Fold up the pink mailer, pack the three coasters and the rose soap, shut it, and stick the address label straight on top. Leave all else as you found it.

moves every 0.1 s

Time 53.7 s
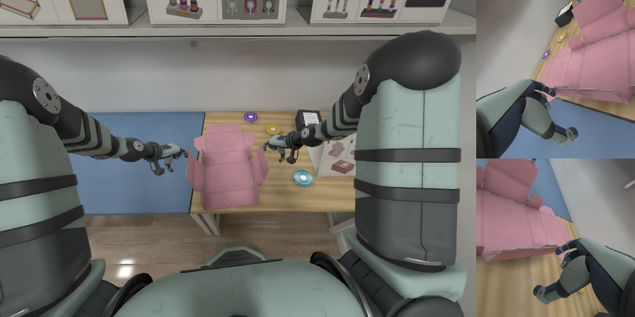C556 R534633346496600497430500571046t513499602i514580603m505537562r492534556e550526299 L441633336504600498448500415047t512501602i513420603m505463562r492466555e434526286 E494555

Ri499501500
hold
R505502501501498500500t500503496i500496496 L495503499501502500500t500496496i499504496
R513507502502495501500t500507492i500492492 L487507498502506499500t500492492i499507492
R524513503502491502500t500510489i500490489 L476513498503509498500t500489489i500510489
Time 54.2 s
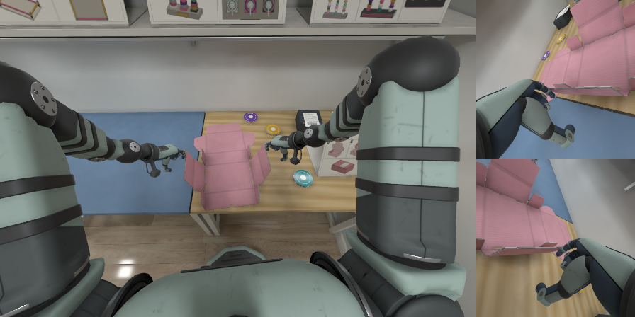C556 R537635348495600499426497568038t513504597i512573597m505537562r492534556e553528301 L437635336505600499443502418038t512496597i512426598m505463562r492466555e431528287 E494555

R533519504503489503500t500507497i500497500 L466519497503511498500t500495494i500504494
R537521505503488503500t500513499i501488499m500500498r500500498 L463521497504512498500t500496496i500503496
R535520505503489504500t501521495i503480493m500500497 L465520496504511497500t500498500i500502499
R526510504503488503500t502526490i505474485r500500497 L476509497503512498500t500493500i501508498m500500498r500500498
R512492503502488501500t502521489i504482486m500500497 L495490500502514499500t501487498i502513496m500500497
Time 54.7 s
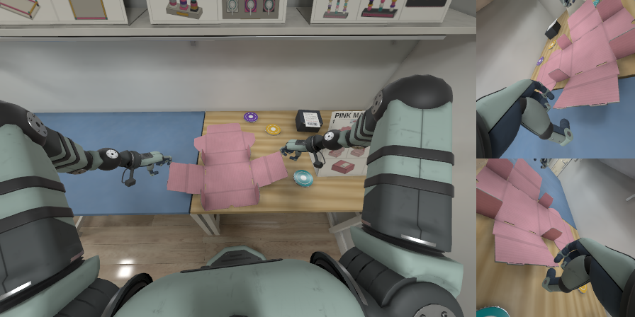C556 R552643350489599502415490552006t514526590i515552588m505537560r492534554e571542306 L422643335509600504429509430029t513489592i513433592m505463562r492466555e413541288 E494555

R494484506501487499500t500488500i498513503m500500502r500500502 L518483503501512501500t500500498i500499499m500500501r500500501
R479490512501486498500t499478504i497520506 L539491503500508502500t500504499m500500502r500500501
R468500517500486498500t498478505i497520506m500499503 L551502502499504502500m500500502
R463505521500486498500i498510502m500500502 L556506502499503502500
R461507521500486497500 L555506502500503502500
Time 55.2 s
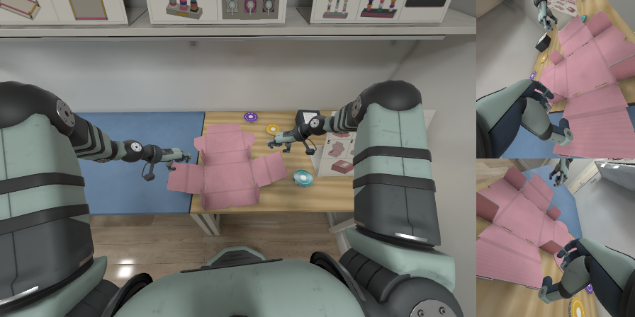C556 R539641359492600500404492527027t513512591i513567591m505536562r492534555e565546309 L444641337506600502419507441029t513489591i513432591m505463562r492466555e426537291 E494555

R460507520501486497500 L555506501500503502500
R461507519501487497500i500501500 L553506501500503502500
R461507519501487497500 L554506501499503502500
R461508519500487497500 L554505501499503502500
R463508518500487498500 L553505502500503501500
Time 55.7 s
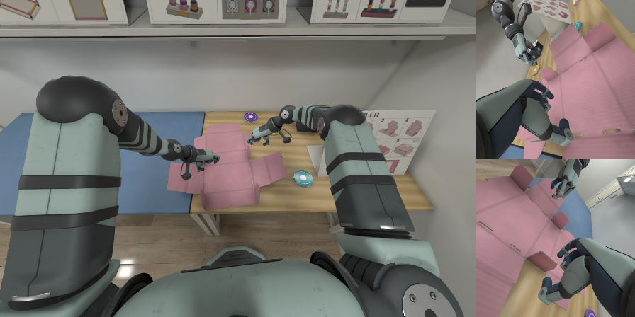C556 R519645369498600499400498503029t512511591i513568591m505536563r492534555e556562314 L472644338503600501416503446029t513489591i513432591m505463562r492466555e445537295 E494555

R469506516501489498500 L547505501500502501500
R476503513502492498500 L537504500500502501500e519506502
R485501507501495499500 L524502499e508504501
L510500499e501504502
Le499502501
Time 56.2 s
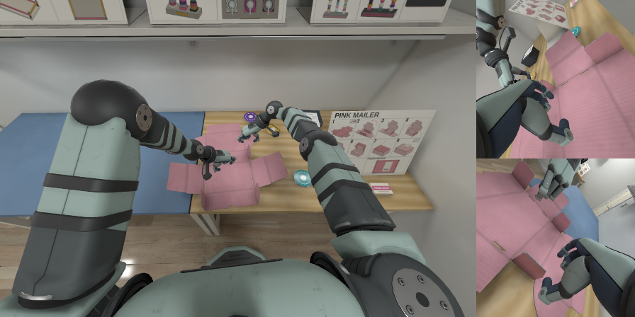C556 R510647375499600499400499492029t512511591i513568591m505536563r492534555e551582315 L486646338502600501415502448029t513489591i513432591m505463562r492466555e454538295 E494555

R499498497501500500500
hold
hold
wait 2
R499498495
L499499498
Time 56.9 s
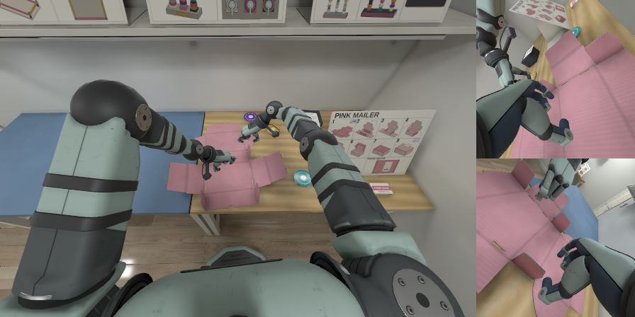C556 R510647375499600500400499492029t512511591i513568591m505536563r492534555e552581315 L486646338502600501415502448029t513489591i513432591m505463562r492466555e454539295 E494555

hold
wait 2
Lt501501501i500499503m500500501
Lt501505507i500493509m499498513r500501507
Lt502512512i502485513m498485532r499496527
Lt501518511i503485510m498459540r498470545
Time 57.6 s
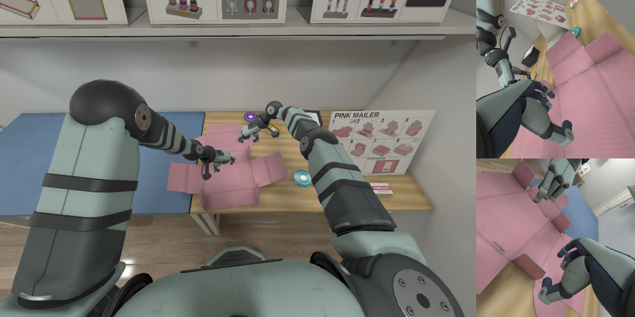C556 R510647374499600500400499492029t512511591i513568591m505536563r492534555e552581315 L486646338502600501415502448038t514494597i513424600m504462576r492468564e454538295 E494555

Lt500515506i504489505m499451529r497446539
Li504496501m500464512r498448521
Lt498504500i502497500m500481501r500469503
Lm500492500r501488498
Lm500495500
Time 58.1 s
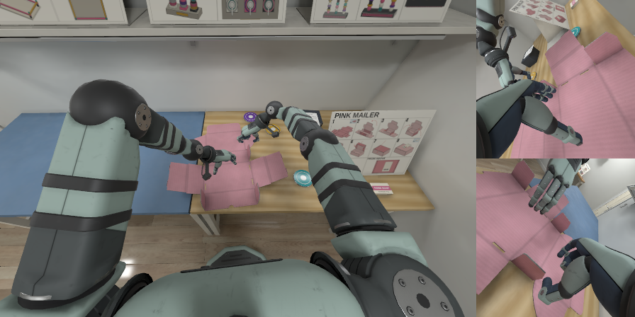C556 R510647374499600500400499492029t512511591i513568591m505536563r492534555e552581315 L486646338502600501415502448081t513510603i517411604m503413605r489413603e454538295 E494555

Lt500501500
R500499496t501501499i500499500 L500500499
R500503496t501506499i500496500 L500509499r500499500
R500508496i501495500 L500521498
R500513497i500495500 L501531497
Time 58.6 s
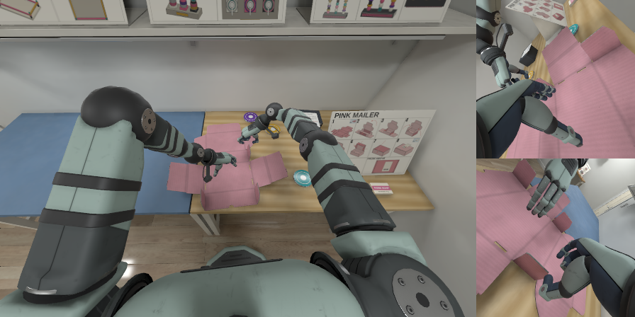C556 R510649374499600500400499492022t513516590i513564591m505536563r492534555e551582315 L486651338502600501415502448081t513511603i517411604m503411605r490410602e454542297 E494555

R500515497t500502500i500495500 L501535497
R500515496500499500500i500495500 L501530498
R500514496i500495500 L500523498500499501500
R500511496t501502500i501495500 L500515498
R500508496t501503500i501495500 L500511498
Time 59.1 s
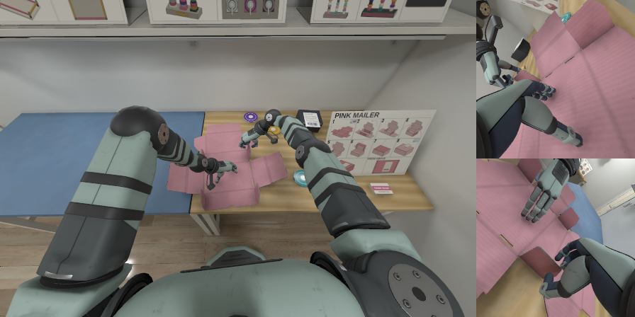C556 R510657374499600500400499491017t514518590i514557591m505536563r492534555e551589313 L487664337501600500415501447081t513511603i517411604m503411605r490410602e454553301 E494555

R500505496t501504500i501495500
Rt500504500i500495500 L499502499
Rt500504500i500495500
Rt500503500i500495500
Rt500503500i500495500 L500500499500500500500
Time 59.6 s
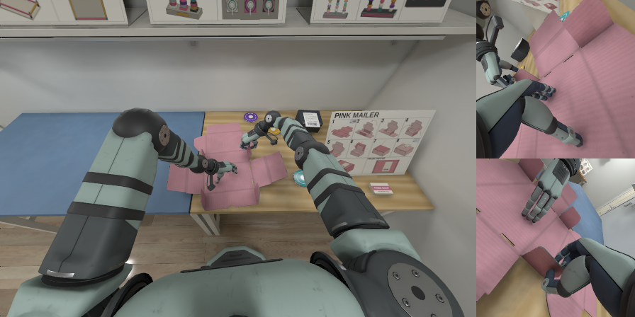C556 R510658374499600500400499491007t514523590i515550592m505536563r492534555e550590313 L487665338502600501415502447081t513511603i517411604m504410605r490410602e454555301 E494555

Rt500504500i500495500 L500501499
Rt500504500i500495500 L500504499
Rt500504500i500495500 L499506499
Rt500504500i500496500 L499509498
Rt500502500i500497500 L499510498m499499501
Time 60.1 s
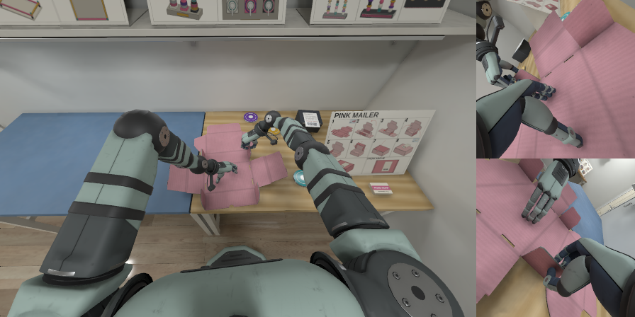C556 R510658374499600500400499491000t514527591i516544592m505536563r492534555e550591314 L487666339503600502415504447081t513512603i517411604m504411604r490410602e453556302 E494555

Rt501505497i501495496m500500499r500500499 L499510498
Rt502513492i503489491m500500497r500500498 L499511498t500498501
Rt503520486i504483485r500500497 L499512498m499498502
Rt503521486i504484486m500500497 L498512498t500497501
Rt504523485i505482484m500500497r500500498 Lm499497502
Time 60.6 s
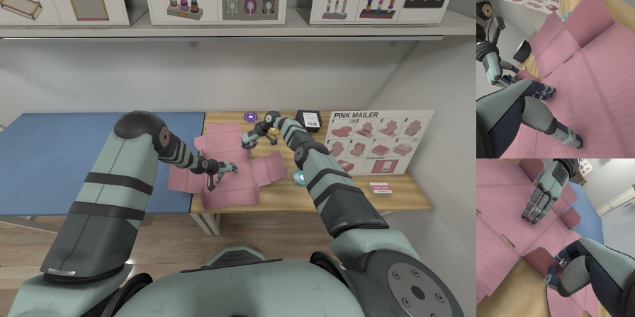C555 R510658374499600500400499491000t514529590i517541590m505537560r492534553e550591314 L487666339504600503415505447081t512513602i517411604m504412605r490410602e453557303 E494555

Ri505481484r500500498 Lt500496501m499496501
Rm500500497r500500498 Lm499496501
Rt504523484r500500498 Lt500495502
Lm499495501
Rm500500497r500500498
R501500499 Lt500494502m498495501
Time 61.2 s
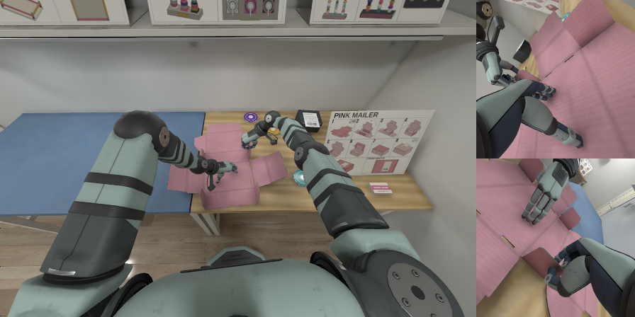C555 R510658374499600500400499491000t514529591i516541591m505539557r492534549e550591314 L487666339504600503415505447081t513512603i517411604m504411605r490410602e453556303 E494555

R501499498e501499500
R501497495t504523483m500500498r500501498e503495501 Lm498495501
R500494492501500500500e502488503
R501493488 Lt500494502m498494501
R501492483499499500500
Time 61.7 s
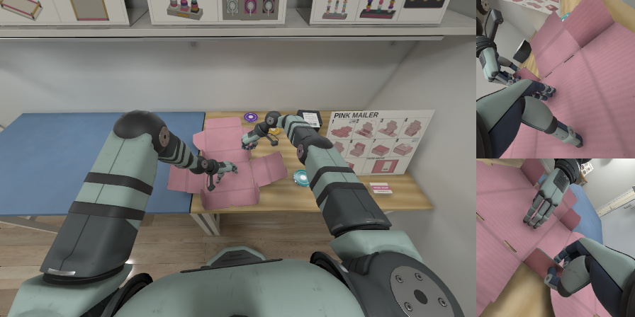C555 R511655371500600502400500491000t514529591i516541591m505539554r492535547e551586315 L487666339504600503415505447081t513511603i517411604m504411605r490410602e453556303 E494555

R501492478i505482482m500499499r500501500 L499512498
R501494475501500501500 Lm497494501
R503496475504501501500 L499511498
R504498475505501501500
R503501475506500501500 Lm497494500
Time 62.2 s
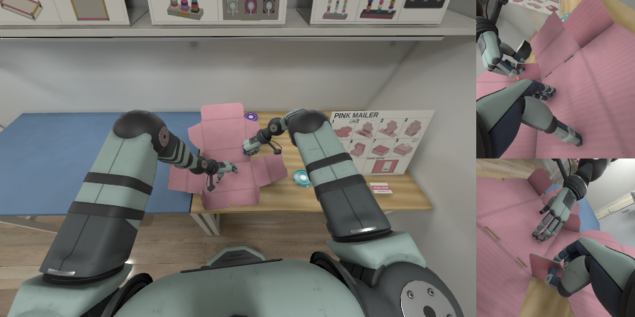C555 R512653360499600508400500492000t513530591i516541592m506539554r492536547e540565315 L487666339504600503415505447081t513510603i517411604m504410606r490410602e453556303 E494555

R503504476506500501500
R503506478506500501500i505481480m500499499e487486495
R503508480506500501500e495489497 Lm497494499
R502510482505500501500e498492498
R501509486504499500500e499496499
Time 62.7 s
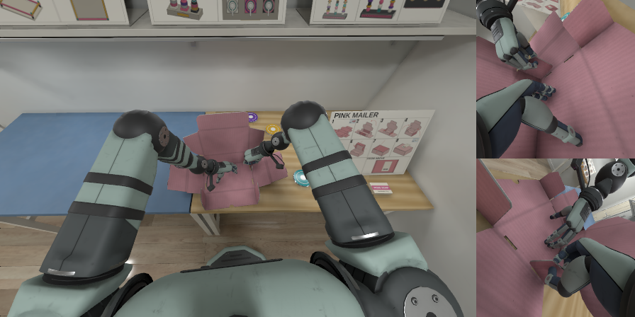C555 R513657351497598518400499492000t513530591i516541592m506538553r492536547e533558312 L487666339503600503415504447081t513510603i517411604m503409605r490410602e453556303 E494555

R501508488503499500500e501498500 Lm497496500
R500506491
hold
R499500498498500500500 Lm498498501
R499496502497500500500
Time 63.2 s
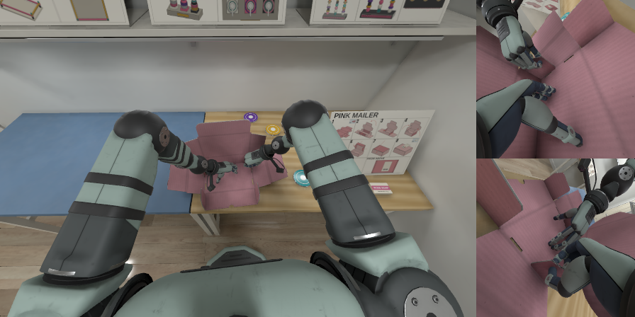C555 R513659349497598520400499491000t513530591i516541592m506538552r492536547e534557312 L487666339503600502415504447081t513511603i517411604m503408605r490410602e453556303 E494555

R498490508495500500500 Lm498499501
R498487514494500499500
R498487518493500499500 Lm498500501
R498490517494500499500
R499493511
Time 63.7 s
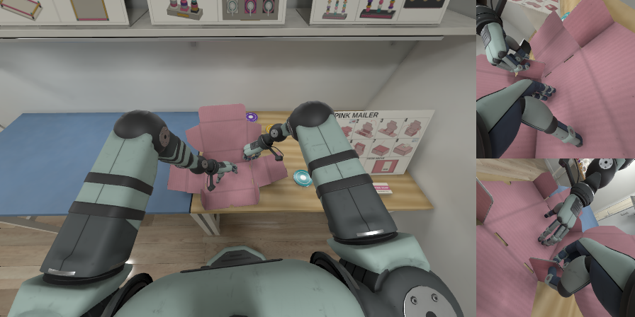C555 R512654356499599510400500491000t514530591i516541592m506538553r492536547e538559314 L487666339503600503415504447081t513511603i517411604m503408605r490410602e453556303 E494555

R500497504499500500500 L499512498m498501501
R500498501
Lt500494502m499501501
Lm499502501
R499498502t503516490i503486488
